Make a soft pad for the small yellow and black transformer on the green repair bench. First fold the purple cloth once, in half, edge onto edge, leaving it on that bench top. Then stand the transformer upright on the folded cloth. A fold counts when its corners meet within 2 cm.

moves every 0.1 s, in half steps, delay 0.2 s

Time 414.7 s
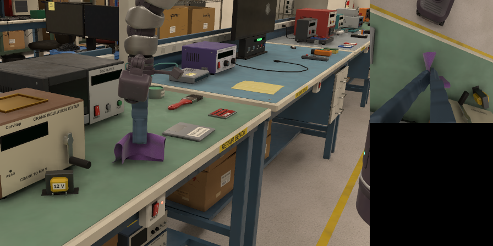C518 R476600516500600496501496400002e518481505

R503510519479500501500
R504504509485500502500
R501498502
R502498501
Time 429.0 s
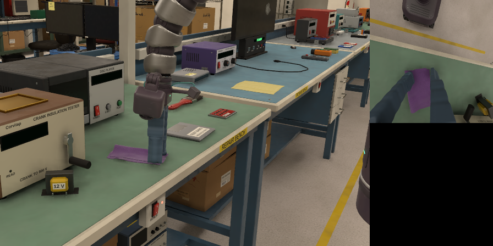C518 R486611510498599486489486402053e522485510

R501490498
R499478496502498501500
R492460483505496503500
R481448468507494506500
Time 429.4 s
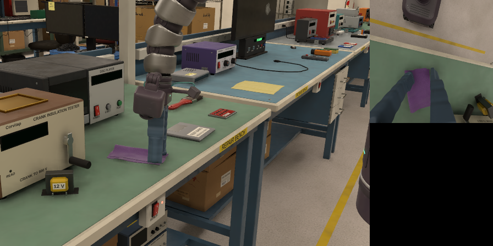C518 R486610509498599486489486402053e522485510

R468440450506490508500
R457442435505488512500
R454456422507486514500
R451466417507486514500
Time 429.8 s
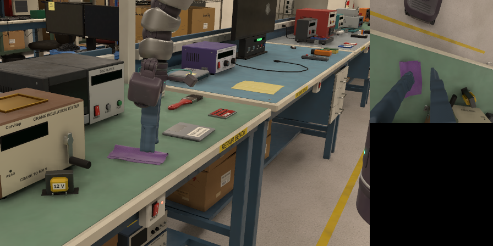C518 R480599501493599491496491401053e522475501

R447476412505486514500
R443484411502486515500
R437490417502486515500
R430492426503486513500
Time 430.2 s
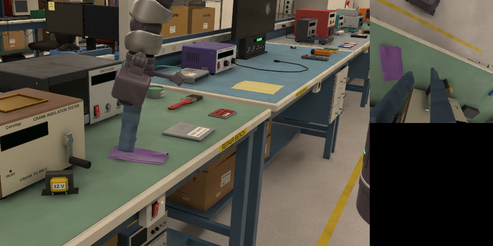C518 R469593482484599495507496400053e521470484

R423498439503490511500
R416504449501492511500
R422508467500494508500
R429512479
